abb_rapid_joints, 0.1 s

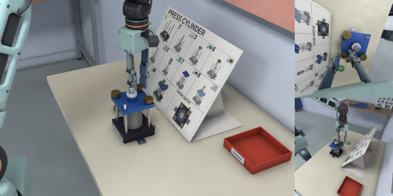R joints -40 26 1 88 0 66 96, 422 344 939, -1 0 -100, -81 -58 0, 33. Torso joints 246. Base. Camera 256 -566 1474, 17 83 -54, 98 -21 -1
MoveAbsJ [-40.2,25.8,1.2,88.1,-0.2,66.1,95.7], vmax, fine, tool0;
g_MoveTo 33.5;
Set_torso [245.8];
Set_base [0.0,0.0,0.0];

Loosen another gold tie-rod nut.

MoveAbsJ [-44.5,25.8,-4.6,88.3,2.6,65.9,123.1], vmax, fine, tool0;
Set_base [-0.1,0.2,0.0];
